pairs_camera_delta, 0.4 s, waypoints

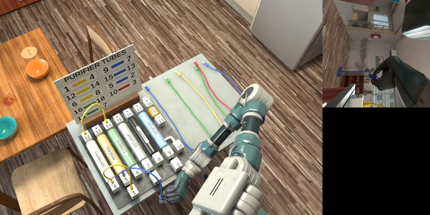R 3 362 1177, -88 42 24, 7 61 -79, 1, tips 16 35 124, 17 57 125, 7 45 63, -10 43 56, -22 42 51. Base. Camera 2092, -1 -50 -87

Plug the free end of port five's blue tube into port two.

position x=-18 y=-88 z=-30 rotation rx=+6.6 ry=-20.1 rz=-20.2 grip=-1 thumb thumb_x=+4 thumb_y=+25 thumb_z=-10 index index_x=+3 index_y=-24 index_z=-12 middle middle_x=+0 middle_y=+0 middle_z=+0 ring ring_x=+0 ring_y=-1 ring_z=+0 little little_x=+1 little_y=-1 little_z=+1 | base forward=+0 left=+0 turn_left=+0.0
